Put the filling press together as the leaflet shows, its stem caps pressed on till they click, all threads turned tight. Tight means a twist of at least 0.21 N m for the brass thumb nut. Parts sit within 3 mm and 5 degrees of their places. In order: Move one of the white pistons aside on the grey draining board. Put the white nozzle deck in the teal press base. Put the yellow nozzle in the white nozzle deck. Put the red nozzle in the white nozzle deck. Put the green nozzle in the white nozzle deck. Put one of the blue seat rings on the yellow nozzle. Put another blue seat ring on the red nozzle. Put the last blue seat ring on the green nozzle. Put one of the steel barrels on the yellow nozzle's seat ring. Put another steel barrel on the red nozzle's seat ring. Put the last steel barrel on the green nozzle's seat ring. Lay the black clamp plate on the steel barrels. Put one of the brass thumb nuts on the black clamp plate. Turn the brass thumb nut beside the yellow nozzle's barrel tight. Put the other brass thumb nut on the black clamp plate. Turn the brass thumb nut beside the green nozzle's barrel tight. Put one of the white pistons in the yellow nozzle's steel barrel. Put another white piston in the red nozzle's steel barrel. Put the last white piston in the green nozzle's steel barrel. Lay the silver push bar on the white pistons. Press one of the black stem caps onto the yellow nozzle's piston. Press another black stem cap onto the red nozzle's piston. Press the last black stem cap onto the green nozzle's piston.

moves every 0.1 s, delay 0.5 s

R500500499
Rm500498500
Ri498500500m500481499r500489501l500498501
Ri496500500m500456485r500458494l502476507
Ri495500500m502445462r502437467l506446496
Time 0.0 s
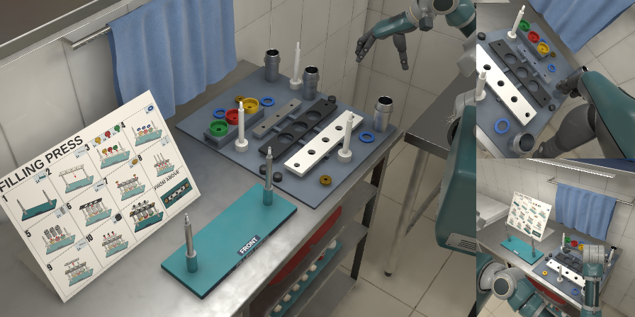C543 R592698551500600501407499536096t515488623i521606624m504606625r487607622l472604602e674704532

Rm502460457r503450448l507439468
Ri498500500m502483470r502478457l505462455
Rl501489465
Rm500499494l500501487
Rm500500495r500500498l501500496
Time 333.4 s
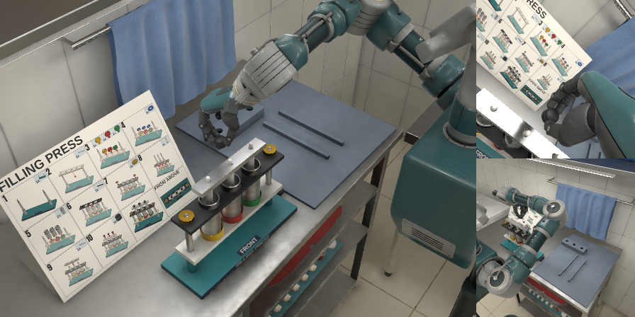C543 R490687460500600500414500551016t514531624i523562625m506562625r490543556l478541551e563640513

hold
hold
hold
hold
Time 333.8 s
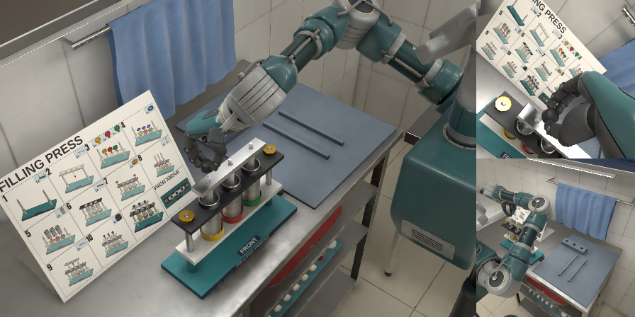C543 R485687443500600500414500551016t514531624i523562625m506562625r490543556l478541551e555639499

hold
R502500500
hold
hold
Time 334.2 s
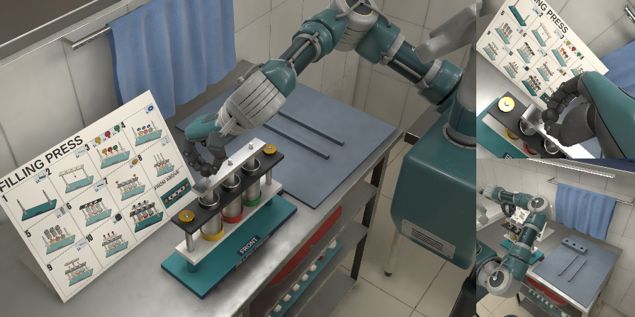C543 R484688443500600500414500551016t514531624i523562625m506562625r490543556l478541551e555640499

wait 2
R501501499
R502503498
R502504498
R501505498
R501505499
R501505499
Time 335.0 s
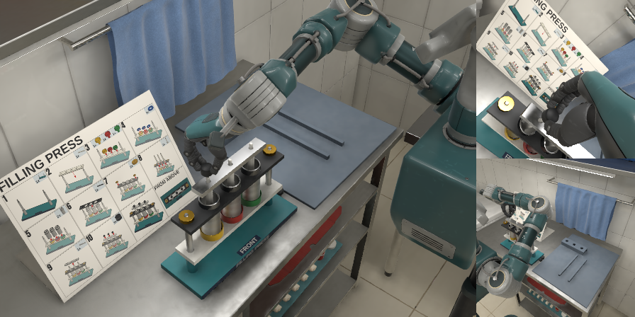C543 R485688443500600500414500551016t514531624i523562625m506562625r490543556l478541551e555640499

R501505500
R501505499
R501505499
R501505499
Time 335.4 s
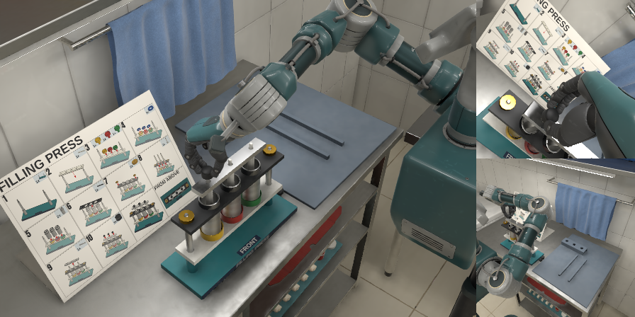C543 R485690443500600500414500550016t514531624i523562625m506562625r490543556l478541551e555641499

R501505500
R501505499
R501506499
R501508499
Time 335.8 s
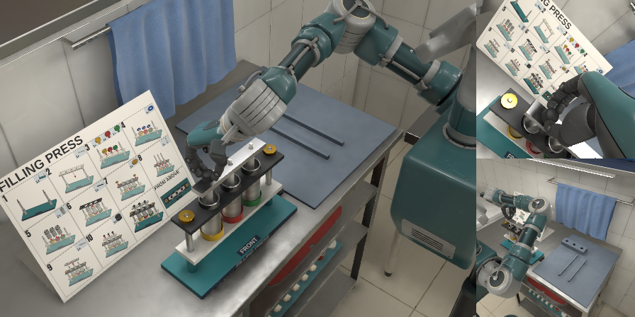C543 R485692443500600500414500551016t514531624i523562625m506562625r490543556l478541551e554642500

R501509499
R501511499
R500512499
R500512499
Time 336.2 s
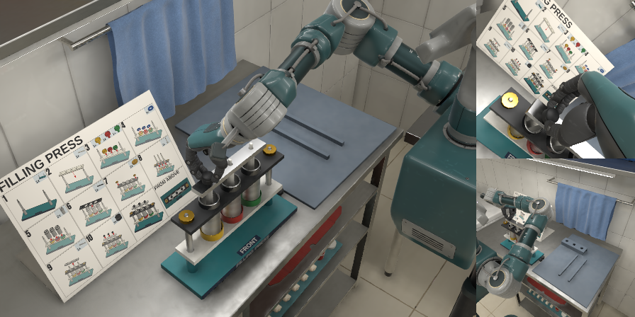C543 R485694443499600500414499551016t514531624i523562625m506562624r490543556l478541551e554643500

R501509499
Rt502523492
hold
hold
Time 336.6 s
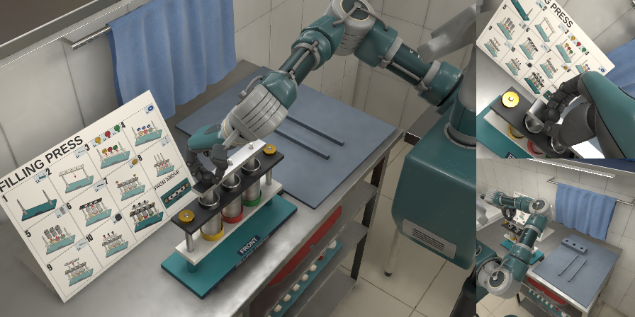C543 R485695443499600500414499551015t515531624i523560624m506562624r490543556l478541551e554644500

R501504499t501512497i499495499m500495499
R502500499t499500500i500500501m500499500
R501499499t500499500i500501500m500501500
R501499499t500499500i500501500m500502500
R502494499t500499499i500502499
R502488499t500498500i500503500m500502500
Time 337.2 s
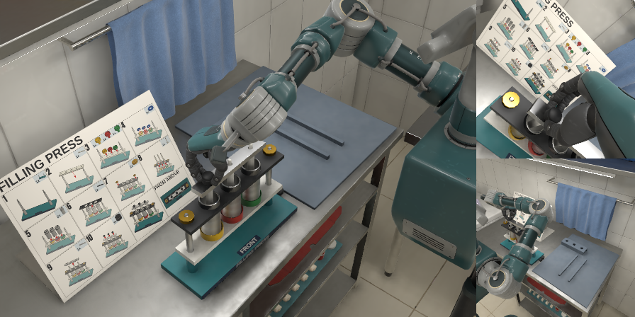C543 R485695443499600500414499551015t515531624i523560624m506562624r490543556l478541551e554644500

R501490499t500494500i500508500m500507500r500498504l500499502
R501496499i500508500r500499503l500498505
Ri500506500r500498507
hold
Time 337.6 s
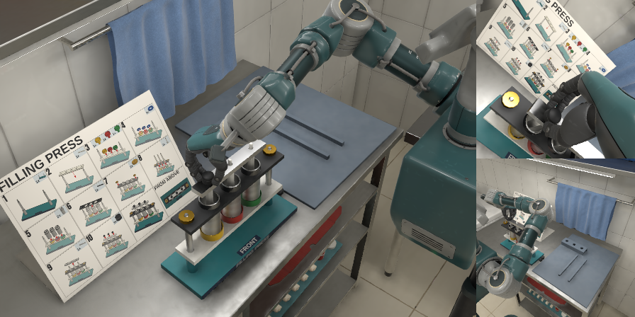C543 R485695443500600500414500550020t515528624i523562625m506563624r490543556l478541551e554644500

Rm500501501r500499501l501500502
Rt500496501i500505502m500497499r500499500
Rt500486502i498516503m499484487r500499500l501500502
Rt500475501i496526501m499474469r500500502
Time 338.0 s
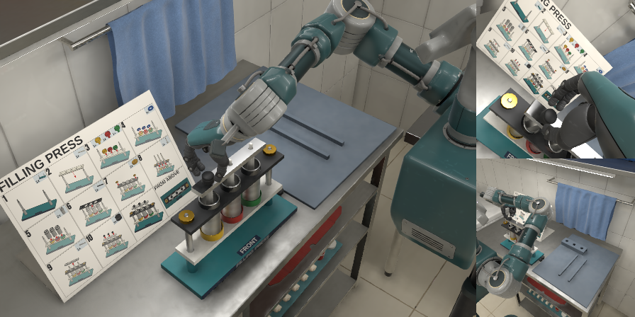C543 R485692443500600500414500550033t515523624i523570625m506570625r490542559l478540555e554642500

Rt500472498i493525497m500477460r500500502l500500502
Rt500480497i494517496m501490469r500500502
Rm501499482r500500502
Rm501500492
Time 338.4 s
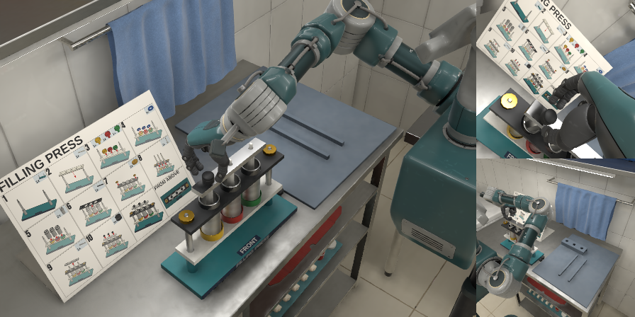C543 R485692443500600500414500550036t515521624i523573625m506571625r490540562l479539557e554642500

Rm500500495
R501499501t500502501i499497501
R500494509t500507501i499491501m500500499e504496505
R499488519t500511501i500488501e509494512
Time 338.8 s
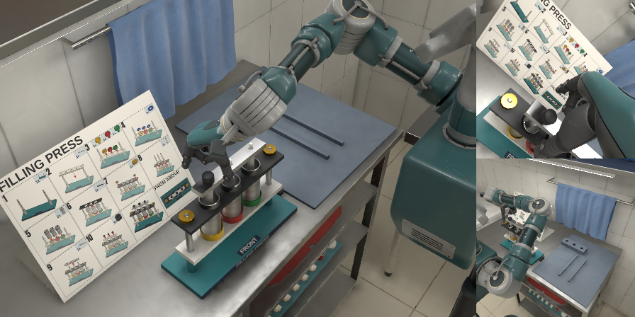C543 R485692443500600500414500550068t515490624i516602625m506543581r490540565l479539559e554642500

R498487535500500501500t500513501i500488500e514496522
R498488548500501502500i500488500
R501489555501502504500i500487500
R505491556501503506500t500503498i500487500
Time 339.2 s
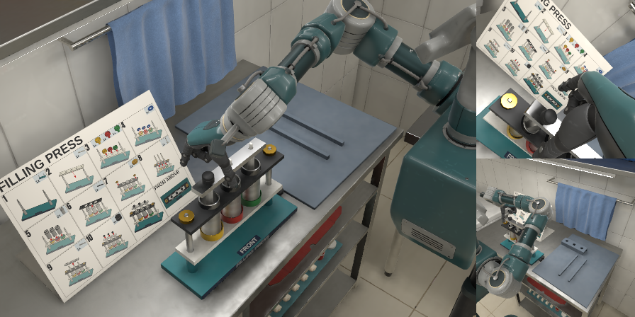C543 R485692443500600500414500550069t515489623i515603624m506544574r490540566l479539559e555642501

R511498555502503507500t500508499i500488500
R514506553502504508500t500510500i500490500e534508537
R514517551502504509500t500511500i500495500e534513535
R512526548502504509500t500511500i500497500e531519532
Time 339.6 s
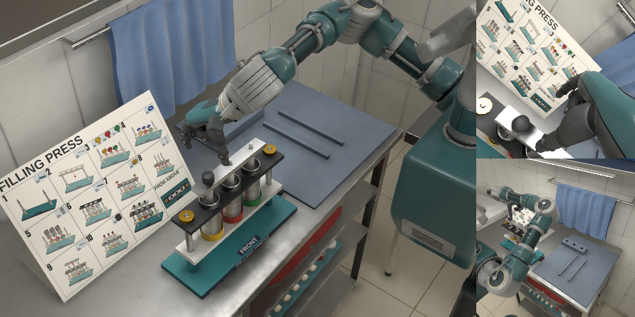C543 R484687456498600500414499551048t515503626i515589625m506544574r490540566l479539559e560640508

R511533545503504509500t500510500
R512537541503504509500t501503499i501493499
R516540536503504510500t500500499i500499500
R520543531504504510500t500502500i500498500e528530521
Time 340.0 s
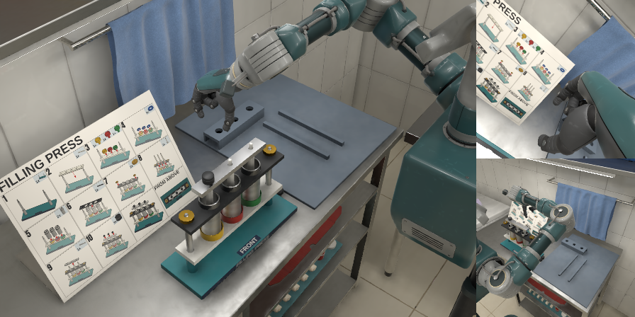C543 R487687483487599502418488555031t515512624i515572625m506544574r490540566l479539559e576644528

R526545520504504510500t501511499i501492498m500500498r500501498l500500499e524530516
R531545507504503509500t500500501i500502500m499500500r500500501l501500500
R536542491504503508500t499499501m500500501r500500501
R539538479504503508500i499506501m500500501l500500501e504532504
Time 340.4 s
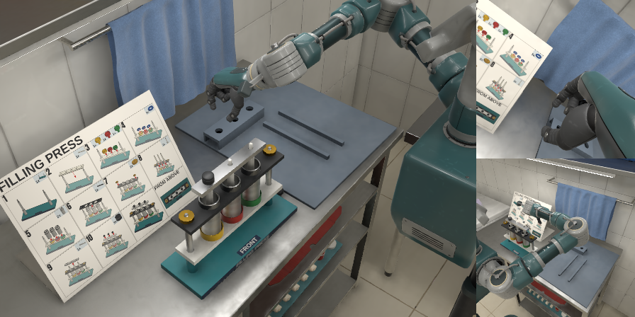C543 R490699500475597506423477559020t515522624i515569625m506544574r490540566l479539559e585652537

R540534471504503508500e495531500
R539531467504502507500
R536531466504502506500
R531530468503502505500e480537488
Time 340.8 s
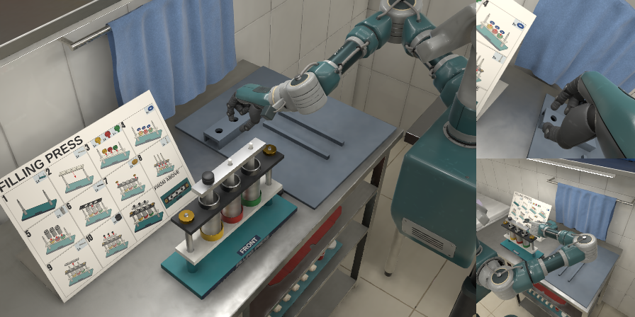C543 R502719510461591513431462562014t516525624i516566625m506544574r490540566l479539559e597669546

R522528475503501504500e482530488
R513522484e490523491
R506514493501501501500e495513495
R502505497e497503498
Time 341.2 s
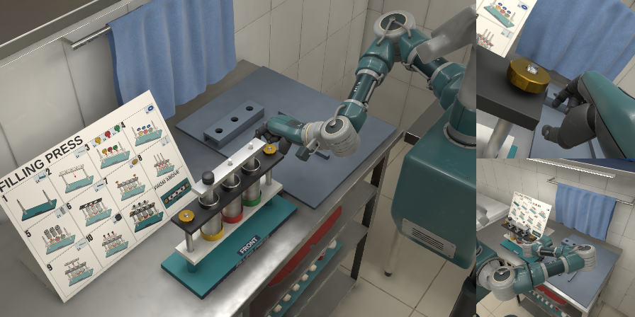C543 R518733499451585519439451562018t515523625i515570625m506544574r490540566l478539560e593683544

hold
hold
hold
hold
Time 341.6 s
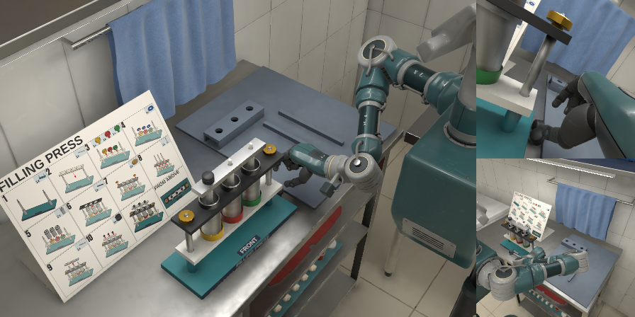C543 R527743490447582522442447562018t515523625i515570625m506544574r490540566l478539560e588694540

R499499499
hold
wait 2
R498507499499500499500t501502499i500498500
R497514500498500499500
